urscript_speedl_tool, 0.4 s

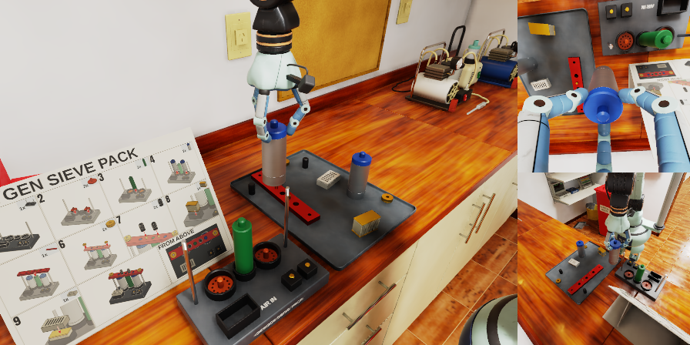R 24 278 572, 0 100 2, -100 0 -5, 43, tips 0 -30 146, 25 15 146, -25 15 146. Base. Camera 570, -1 55 83, 100 2 0

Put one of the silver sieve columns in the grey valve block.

speedl(in_tool([0.214, 0.158, -0.077, 0.00, 0.00, 0.00]), a=5)
rq_move(205)
set_thumb([0.000, 0.000, 0.000])
set_index([0.000, 0.000, 0.000])
set_middle([0.000, 0.000, 0.000])
set_base([0.000, 0.000, 0.000])
